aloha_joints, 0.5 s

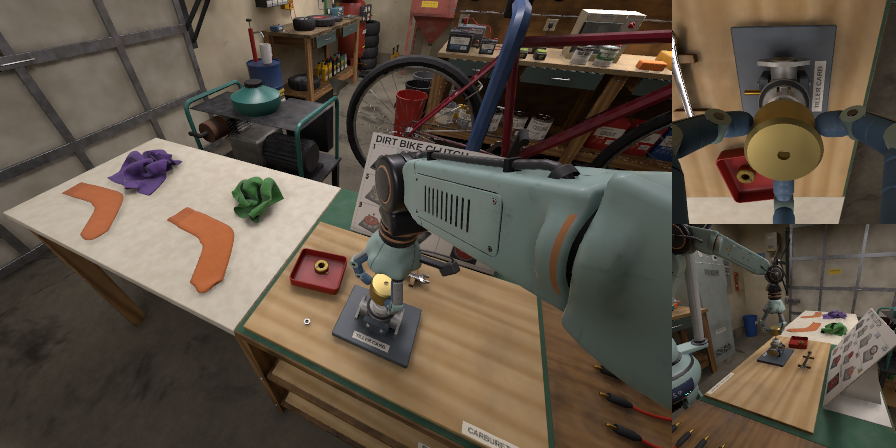R joints -49 18 90 -9 64 -111, 334 372 160, 1 1 -100, -95 30 0, 54, tips 0 -35 140, 30 18 138, -30 17 138. Torso joints 205. Base. Camera 41 261 615, 57 45 -69, 62 -78 0
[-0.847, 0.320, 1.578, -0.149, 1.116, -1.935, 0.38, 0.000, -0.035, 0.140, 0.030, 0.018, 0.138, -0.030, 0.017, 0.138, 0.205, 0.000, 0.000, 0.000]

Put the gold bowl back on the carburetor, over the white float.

[-0.838, 0.344, 1.617, -0.152, 1.051, -1.934, 0.27, 0.000, -0.029, 0.138, 0.024, 0.014, 0.136, -0.023, 0.013, 0.136, 0.205, 0.000, 0.000, 0.000]
